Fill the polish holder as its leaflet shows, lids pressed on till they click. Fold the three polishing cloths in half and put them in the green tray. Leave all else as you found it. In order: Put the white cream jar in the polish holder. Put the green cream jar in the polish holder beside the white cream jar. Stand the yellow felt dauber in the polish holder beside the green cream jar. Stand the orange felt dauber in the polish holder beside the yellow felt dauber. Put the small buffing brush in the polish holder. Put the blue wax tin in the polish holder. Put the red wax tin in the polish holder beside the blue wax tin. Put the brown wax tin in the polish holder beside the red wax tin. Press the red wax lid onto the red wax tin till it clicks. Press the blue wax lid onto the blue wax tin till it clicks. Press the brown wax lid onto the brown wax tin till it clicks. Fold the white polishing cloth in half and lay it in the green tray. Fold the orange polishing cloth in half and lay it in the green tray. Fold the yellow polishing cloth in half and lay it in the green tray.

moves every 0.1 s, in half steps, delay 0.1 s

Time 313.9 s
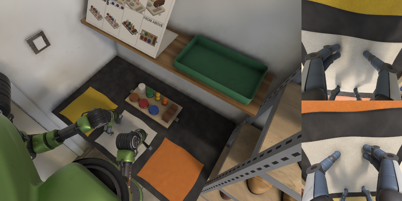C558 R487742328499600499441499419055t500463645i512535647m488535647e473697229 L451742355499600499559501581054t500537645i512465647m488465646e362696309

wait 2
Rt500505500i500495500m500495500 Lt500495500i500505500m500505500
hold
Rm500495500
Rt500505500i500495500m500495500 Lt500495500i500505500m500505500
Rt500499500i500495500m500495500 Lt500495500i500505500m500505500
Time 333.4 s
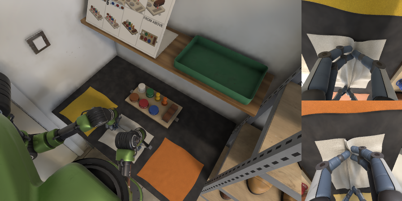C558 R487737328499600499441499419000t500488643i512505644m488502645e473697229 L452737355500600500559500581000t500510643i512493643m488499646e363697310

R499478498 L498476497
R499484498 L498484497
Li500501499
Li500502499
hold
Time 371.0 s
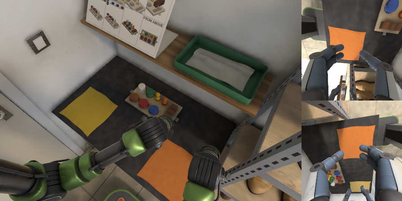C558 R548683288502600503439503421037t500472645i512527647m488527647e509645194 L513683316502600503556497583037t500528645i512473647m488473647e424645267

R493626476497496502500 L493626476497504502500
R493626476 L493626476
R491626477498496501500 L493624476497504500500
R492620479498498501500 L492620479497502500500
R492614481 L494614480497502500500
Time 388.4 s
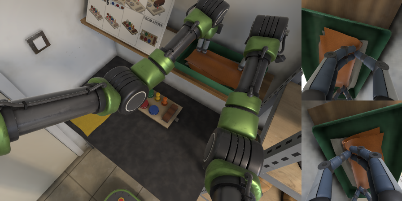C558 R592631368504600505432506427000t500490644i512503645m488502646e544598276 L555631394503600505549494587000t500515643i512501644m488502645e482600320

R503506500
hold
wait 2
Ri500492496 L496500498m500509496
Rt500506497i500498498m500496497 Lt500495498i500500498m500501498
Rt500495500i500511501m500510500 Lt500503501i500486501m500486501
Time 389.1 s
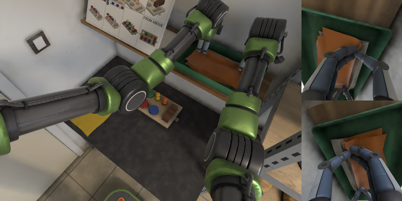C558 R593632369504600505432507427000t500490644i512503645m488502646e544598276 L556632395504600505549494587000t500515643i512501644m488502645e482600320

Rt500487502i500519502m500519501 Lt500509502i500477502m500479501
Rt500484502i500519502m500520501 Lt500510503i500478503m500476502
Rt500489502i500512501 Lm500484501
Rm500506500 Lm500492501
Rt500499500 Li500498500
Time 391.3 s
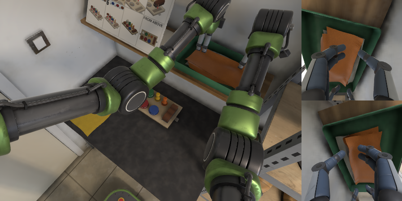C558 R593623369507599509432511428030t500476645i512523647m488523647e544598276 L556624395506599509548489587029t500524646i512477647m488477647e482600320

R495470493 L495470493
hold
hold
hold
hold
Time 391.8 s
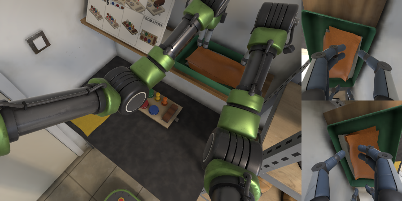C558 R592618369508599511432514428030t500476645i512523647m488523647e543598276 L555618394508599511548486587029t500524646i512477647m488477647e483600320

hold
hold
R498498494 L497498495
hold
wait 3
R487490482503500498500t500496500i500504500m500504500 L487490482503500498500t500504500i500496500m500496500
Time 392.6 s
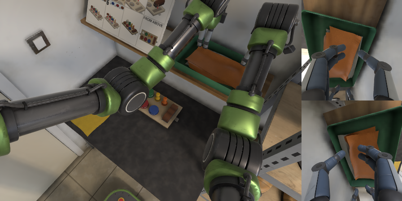C558 R592618368508599511432514428030t500476645i512523647m488523647e543599276 L555618394508599511548486587029t500524646i512477647m488477647e482600319

R472482463505500497500 L474480462505500497500
R454472437507498495500 L454470437507500495500
R437466417508498494500 L438464419508498494500i500498500
R425470403 L425470406507498495500
R418478399505500497500 L419480401505498497500
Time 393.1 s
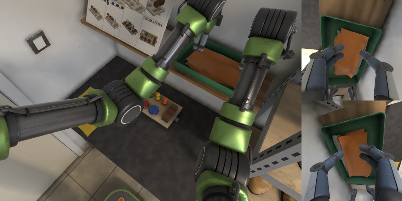C558 R585614359511598515433519428038t500472645i512527647m488527647e540607271 L548614385511598515547481586037t500528646i512473647m488473647e479608315

R415490399 L415490399503498498500
R413498400 L414498401
R413504402498498501500 L413504402498498501500
R413510402496498501500 L412510405497496502500
R410522406494496502500 L412522408495496503500
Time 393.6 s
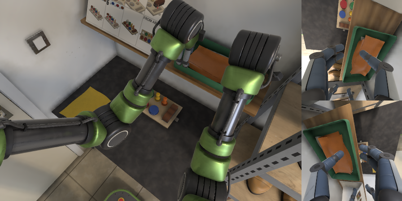C558 R568613339512598517434521428038t500472645i512527647m488527647e531622259 L531613365513598517546479586037t500528646i512473647m488473647e470623304

R409534412 L411536414493496505500
R412552422493498505500 L413556424493496505500
R414570433493498505500 L417572436493496505500
R421586446493498505500 L421586450493496505500
R426594457493496505500 L425594459493496505500
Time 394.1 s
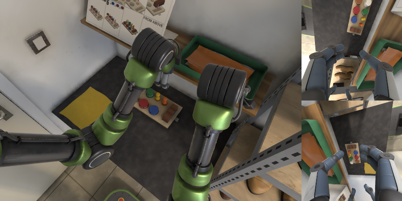C558 R550622322510598514435517426038t500472645i512527647m488527647e521633246 L514623349510598514544483588037t500528646i512473647m488473647e457635292

R429600464492496506500 L430600466492496506500
R431604468492496506500 L434604468492496506500
R432606469492498506500 L435606470492498506500
R435608470493498505500 L436608471493498505500
R437610473493498505500 L436608474493498505500
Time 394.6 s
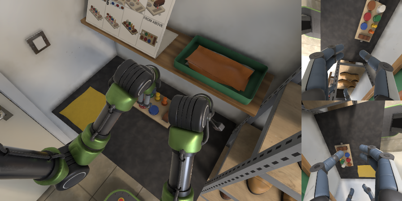C558 R536643315506599509436511424038t500472645i512527647m488527647e514640229 L500644342506599509542489590037t500528646i512473647m488473647e438643279

R440612476493498505500 L440610476493498505500
R442614480493496505500 L443612481493498505500
R445616484 L448616485495498503500
R450618488495498503500 L452618490495498503500
R453620492495498503500 L454620493495498503500
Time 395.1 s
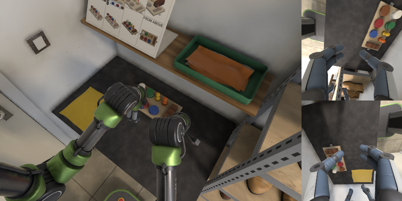C558 R523667312504600505437506423038t500472645i512527647m488527647e511644216 L488667339503600505541495591037t500528646i512473647m488473647e422645266

R455620495496498505500 L458620495495498503500
R459622497 L459620497497498502500
R460620499498498504500 L459620497
R460620499 L460620499498498501500
R459622497497498502500 L459620497
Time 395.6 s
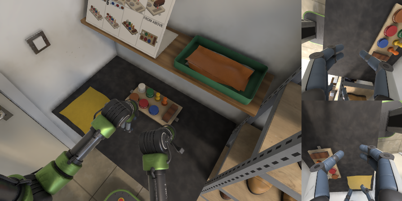C558 R515692311501600502438502422038t500472645i512527647m488527647e510644211 L479692338501600501540498592037t500528646i512473647m488473647e414644258

R460618499 L460618499498498501500
R466602500 L464602498
R472580498500500503500 L474580498498500501500
R483548497 L484548499
R491524497
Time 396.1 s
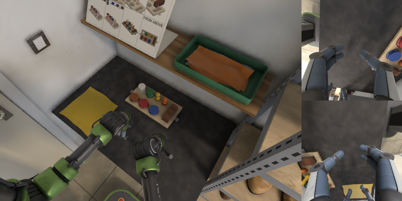C558 R507713311500600500438500421038t500472645i512527647m488527647e509644213 L472713338500600500539500592037t500528646i512473647m488473647e413644254

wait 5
R502498499
L502498499
hold
hold
hold
hold
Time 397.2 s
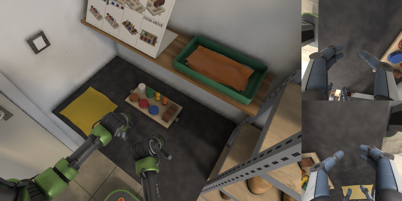C558 R507715311500600500438500421038t500472645i512527647m488527647e509644213 L472715338500600500540500592037t500528646i512473647m488473647e413644255

B500505500
R500500497 B500513500
L497500500 B500522500
B500531500
B500540501
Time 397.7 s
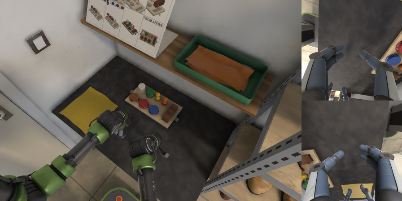C558 R502715315499600500438500421038t500472645i512527647m488527647e505644216 L467715342500600500540500592037t500528646i512473647m488473647e409644258

B500547501
B499552500
B499556500
B500559500
B500561501
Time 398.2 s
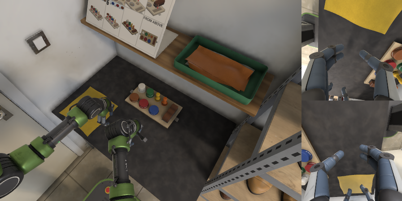C558 R479715332500600500438500421038t500472645i512527647m488527647e484644232 L443715359500600500539500592037t500528646i512473647m488473647e388644273

B499561501
B499560500
R499498498 B500558500
B500555501
B500550501
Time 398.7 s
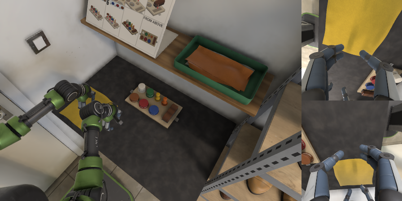C558 R452715351500600500438500421038t500472645i512527647m488527647e457644251 L416715378500600500539500592037t500528646i512473647m488473647e361644292

B500543500
B500536500
B500528500
B500519500
B500510500
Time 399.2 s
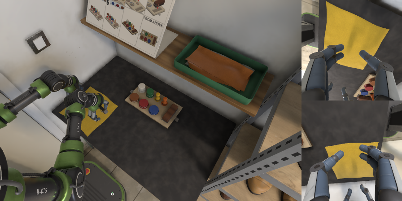C558 R435715364500600500439500421038t500472645i512527647m488527647e439644265 L399715391500600500539500592037t500528646i512473647m488473647e342644306

hold
hold
hold
hold
hold
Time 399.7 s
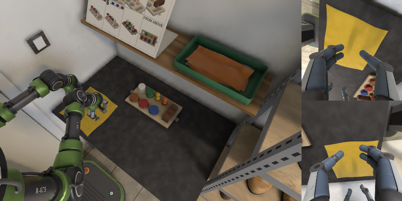C558 R434715364499600500439500421038t500472645i512527647m488527647e437644266 L399715391500600500539500592037t500528646i512473647m488473647e341644307

hold
hold
hold
hold
R494516502 L495516503
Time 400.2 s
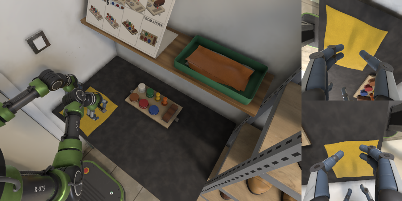C558 R434715364500600500439500421038t500472645i512527647m488527647e437644266 L398715391500600500539500592037t500528646i512473647m488473647e340644307

R487532509500502500500 L490532510
R482546513 L483546514
R480550516500504500500 L481550518
R479552515 L481552518
R479550515 L483552517
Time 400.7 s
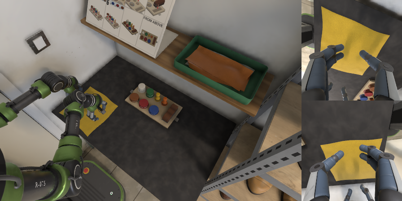C558 R431723367500600499437499422038t500472645i512527647m488527647e436643271 L396723394500600499539500592037t500528646i512473647m488473647e342644308

R481552511500502500500 L483550514
R482550510 L485550513
R487546506502502499500 L487546509
R491540504 L492540506
R496536501 L496536501
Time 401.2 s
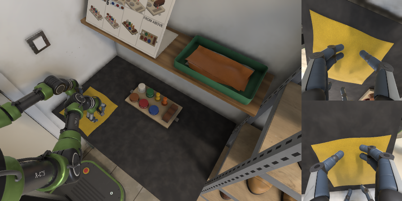C558 R428733369500600500436500423038t500472645i512527647m488527647e433641278 L393733397500600500539500592037t500528646i512473647m488473647e345644312

R498534501500502500500 L499534498
R499530498 L499528498
R500524500 L502524499
R500518497 L502520499
R500514497 L500516497
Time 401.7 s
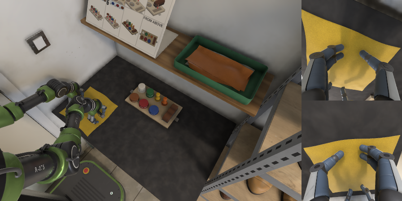C558 R427740370500600500435500424038t500472645i512527647m488527647e432640284 L393740397500600500539500592037t500528646i512473647m488473647e347645314

R500510497 L499510498
R500508497 L499508498
hold
hold
hold
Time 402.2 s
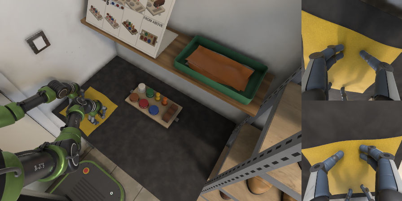C558 R427742370500600500435500424038t500472645i512527646m488527647e432639285 L393742397500600500539500592037t500528646i512473647m488473647e347645316

R499502496t500504500i500496500m500496500 L499502496t500496500i500504500m500504500
R497502495t500505500m500495500 L498502494t500495500i500505500m500505500
R495502493i500495500 L497502492t500495500
R494502492t500505500i500495500m500495500 L496502491t500495500i500505500m500505500
R494502492t500505500i500495500m500495500 L496502491t500495500i500505500m500505500
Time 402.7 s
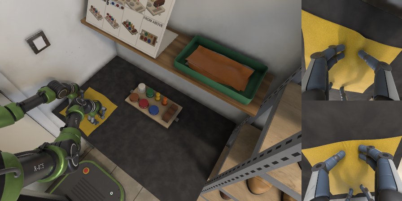C558 R427742369500600500436500424031t500476645i512524646m488524647e432639285 L392742397500600499539500592030t500524646i512476647m488476647e347645315

R494502492t500505500i500495500m500495500 L496502491t500495500i500505500m500505500
R494502492t500505500i500495500m500495500 L496502491t500494500i500505500m500505500
R494502492t500506500i500495500m500495500 L498502490t500494500i500505500m500505500
R493502490i500495500m500495500 L496502488t500494500i500505500m500505500
R495504489t500501500i500495500m500494500 L496502488t500494500i500505500m500505500
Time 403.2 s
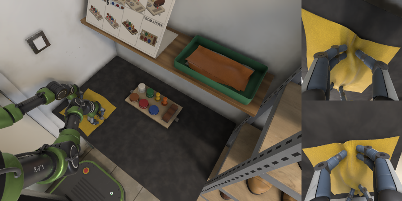C558 R426741368500600500436500424021t500480646i512518647m488518647e431640284 L392742395500600500539500592018t500517646i512482647m488481647e346645314

R495504489t500500499i500495500m500494500 L495502489t500494500i500505500m500505500
R494504487i500495500m500494500 L495504489t500493499i500505500m500506500
Ri500495500m500494500 L495504489t500493499i500506500m500506500
R496504491i500495500m500494500 Lt500493499i500506499m500506499
Rt500501500i500495500m500494500 Lt500494500i500505500m500506500
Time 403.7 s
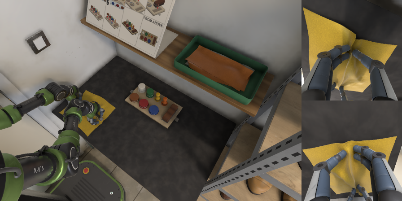C558 R425742367500600500436500424015t500479646i512511647m488510647e431640282 L391742394500600500539500592003t500509646i512488647m488489647e346645312

Ri500495500m500494500 Lt500495500i500505500m500505500
Ri500494500m500493500 Lt500494500i500503500m500505500
R499504496500500500500i500494500m500498499 Lt500497499i500501499m500506499
Ri500494500 Lm500507499
Rt500504499i500498499m500495498 Lm500508499
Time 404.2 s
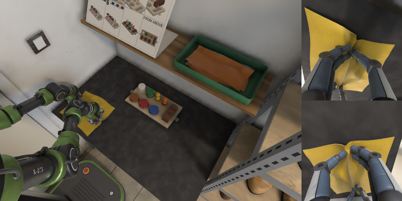C558 R424741366500600500436500423010t500479646i512505647m488506647e431640282 L391741394500600500539500592000t500507647i512489647m488492648e345644312

Rt500510497i500493497m500491497 Lt500490496i500507498m500507497
Rt500515494i500489494m500487495 Lt500484493i500511496m500510495
Rt500515494i500488494m500488495 L499504498t500480489i500514494m500514492
Rt500512495i500490495m500490495 Lt500481490m500514493
Ri500492496
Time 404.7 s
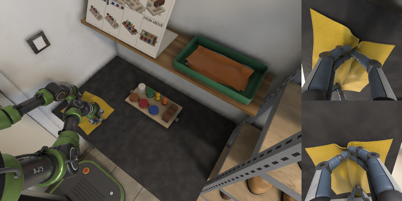C558 R424742366500600500436500423000t500486644i512499644m488500645e431640282 L391741393500600500539500592000t500505646i512490647m488493647e345645312

hold
R500498497
R500496497 L499500498
R502492499 L499496498
R502488499 L498490497
R500484497 L498486497
R500480497 L498480497
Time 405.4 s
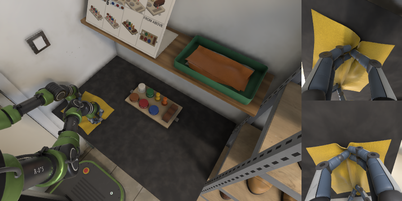C558 R424741367500600500436500423000t500487643i512499644m488500645e432641281 L391741394500600500539500592000t500505646i512490646m488493647e345645312

R500476497 L500474497
R500472497i500492496 L500470497
R500468497 L502466499
R500464497 L499466498
R500468497 L499470498
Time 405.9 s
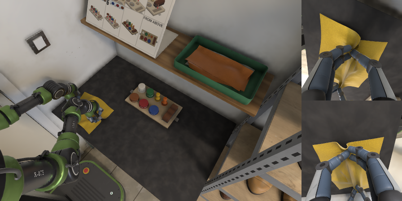C558 R424736366500600500436500423000t500487643i512499644m488500645e432641278 L391736393500600500539500592000t500505646i512491646m488493647e344644310

L499480498
R500490497
hold
hold
hold
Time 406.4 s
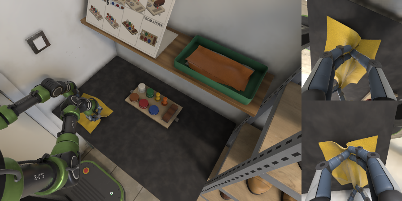C558 R424732366500600500436500423000t500487643i512499644m488500645e433642276 L391732393500600500539500592000t500505646i512491646m488493647e343644308

R500488497 L500488497
R500476497 L500476497
R503458498 L502458496
R505446497 L502444496
R507438495 L504438495
R507434495 L504434495
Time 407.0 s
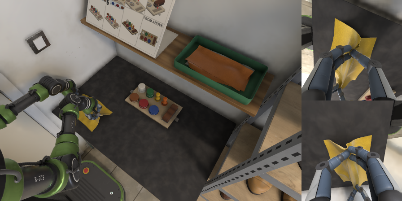C558 R425727366500600500436500423000t500487643i512499644m488500645e434643274 L391727393500600500539500592000t500505646i512491646m488493647e342644307

R508432494 L508432494501502502500
R514430493 L513430494
R525424487 L522424487500502500500
R537416484500502500500 L533416482500504500500
R546412478 L543410478
